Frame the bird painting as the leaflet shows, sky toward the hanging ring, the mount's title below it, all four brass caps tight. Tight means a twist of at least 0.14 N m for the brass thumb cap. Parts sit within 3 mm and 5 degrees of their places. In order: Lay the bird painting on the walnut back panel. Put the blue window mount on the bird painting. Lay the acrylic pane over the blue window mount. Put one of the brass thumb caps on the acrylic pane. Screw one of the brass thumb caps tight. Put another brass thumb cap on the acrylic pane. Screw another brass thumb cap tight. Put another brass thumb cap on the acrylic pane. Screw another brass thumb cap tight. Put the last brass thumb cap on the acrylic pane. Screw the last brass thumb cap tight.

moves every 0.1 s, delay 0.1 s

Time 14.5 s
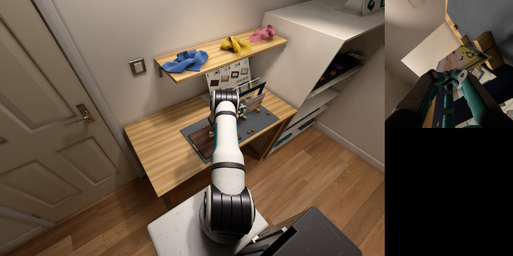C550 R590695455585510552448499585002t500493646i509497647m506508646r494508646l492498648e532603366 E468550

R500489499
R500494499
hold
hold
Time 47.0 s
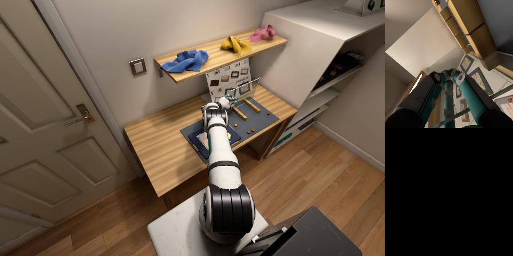C550 R579701481584510553446500584009t500494648i510498649m508513646r492513647l490498651e526632366 E468550

Rt500524482i467509471m483474477r518474476l537510468
Rr517474477l537510469
Ri468509473m484475478
Rr516475478
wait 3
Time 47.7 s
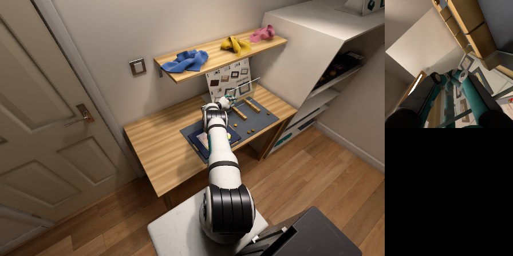C550 R579701481584510553447500585003t500497646i510498647m507511645r494511645l491499649e526633366 E468550

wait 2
R499498499
R498494499500500499500
R499488498
R500478499501500498500
R500472499502500498500
R500469499502500497500
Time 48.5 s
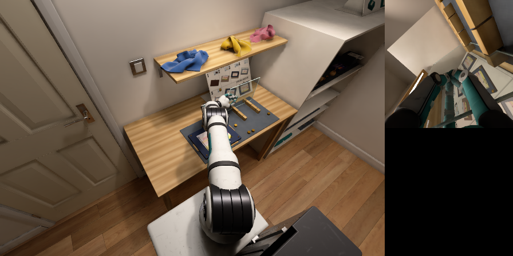C550 R579695481584508553447500585003t500497646i510498647m506511645r494511645l491499649e526626367 E468550

R500470499502500497500
R500477498502500498500
R500485498502500498500
R500492499
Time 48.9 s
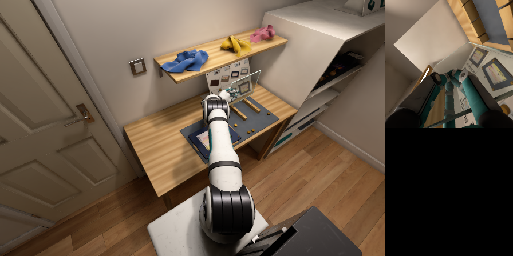C550 R579685481585505553447500585003t500497646i510498647m506511645r494512645l491499649e526619367 E468550

Rr515474478
hold
Rm485476479
hold
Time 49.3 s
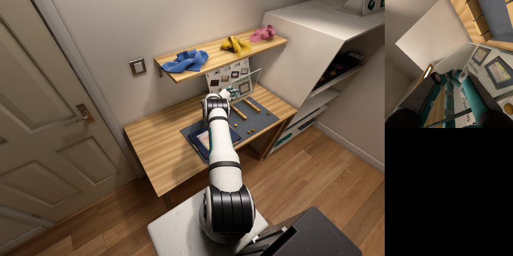C550 R579683481585504553447500585003t500497646i510498647m506511645r494511645l491499649e526618367 E468550

hold
R499498498
R499497498
R500497498
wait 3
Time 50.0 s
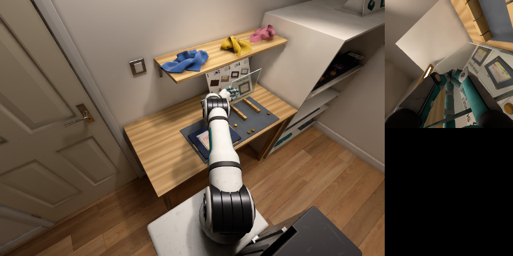C550 R579683481585504553447500585003t500497646i510498647m506511645r494511645l491499649e526617367 E468550

R498497490497499498500l537510469
R497496481493498496500
R495494469489498494500
R493494459484497492500
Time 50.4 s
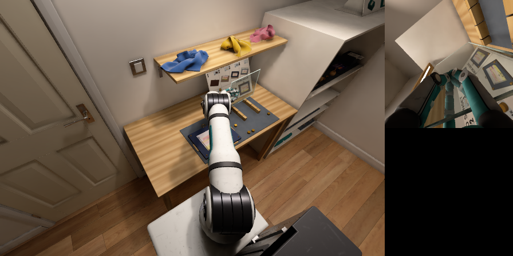C550 R578682473583505555445512583003t500497646i509498647m506511645r494511645l491499649e526607366 E468550

R489495451480496491500
R487497446478496490500
R485498444478496489500r514474479
R483498445477496488500
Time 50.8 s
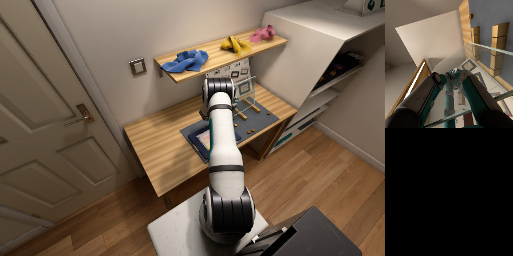C550 R572681451580512558443545569003t500497646i509498647m506511645r494511645l491499649e523587361 E468550

R479500450476496488500
R474502456476496488500m486475480
R468503463476496488500l537511468
R463505468475496488500
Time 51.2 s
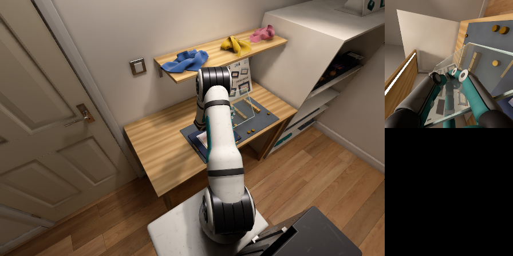C550 R560683432579520558450575542003t500498646i509498647m506511645r494512645l491499649e516576356 E468550

R461506469475496488500
R461506470475496488500
R461507470476496489500
R462508471479496490500r513473478
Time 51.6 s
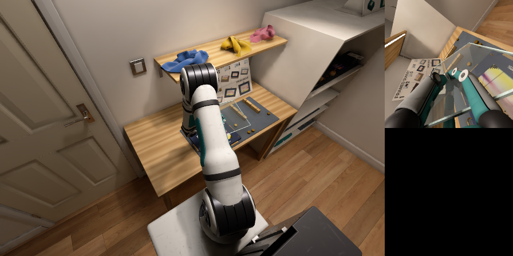C550 R543686418579528555463593507003t500498645i509498647m506511645r494512645l491499649e504573351 E468550

R464511474483497492500
R466513477487498494500
R474511482492499496500m487475480
R483507489496500498500
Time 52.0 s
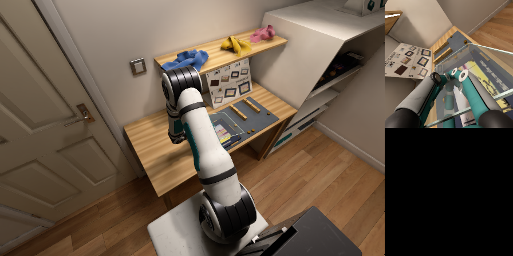C550 R529691408580531552472595486003t500498646i509498647m506511645r494512645l491499649e493574348 E468550

R492504494498500499500
hold
Ri468509472
Rr513473479
hold
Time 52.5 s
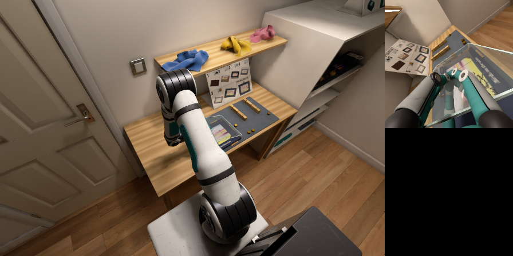C550 R527692407580532551472595484003t500498645i509498647m506511645r494512645l491499649e491575347 E468550

hold
R501499500
R502500501
hold
Rr512473479
hold
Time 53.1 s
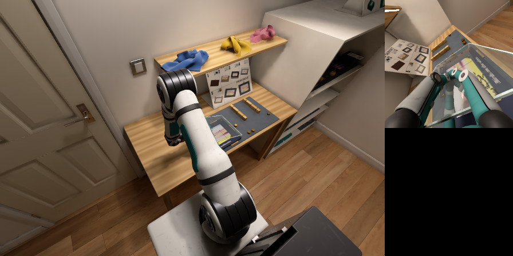C550 R527693407580532551472595484003t500498645i509498647m506511645r494512645l491499649e492576348 E468550

Rm488475481l537512468
R501500499
R502505499500500500500
R503508500499500500500
R503509500
R502507499i468510472
